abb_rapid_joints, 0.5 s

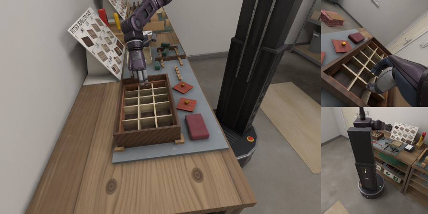R joints 59 27 -72 58 91 -47 -41, 595 -78 959, 0 4 -100, 51 86 3, 29, tips 13 18 105, 20 60 106, 5 60 105, -8 34 56, -18 33 50. Torso joints 827. Base. Camera 858 411 1319, -41 -61 -68, -79 61 -7
MoveAbsJ [59.3,26.6,-71.9,58.2,90.8,-46.9,-41.4], vmax, fine, tool0;
g_MoveTo 29.0;
Set_thumb [13.1,18.4,104.9];
Set_index [19.9,60.0,105.6];
Set_middle [5.1,60.0,105.3];
Set_ring [-8.0,33.9,55.6];
Set_little [-17.5,32.6,49.9];
Set_torso [827.0];
Set_base [0.0,0.0,0.0];

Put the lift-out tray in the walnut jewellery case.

MoveAbsJ [60.1,27.5,-71.9,60.3,90.3,-47.9,-39.5], vmax, fine, tool0;
g_MoveTo 29.1;
Set_thumb [13.1,18.5,104.9];
Set_index [19.9,60.5,105.6];
Set_middle [5.2,60.6,105.8];
Set_ring [-8.0,34.0,55.8];
Set_little [-17.3,32.6,49.9];
Set_base [0.0,-0.1,0.0];
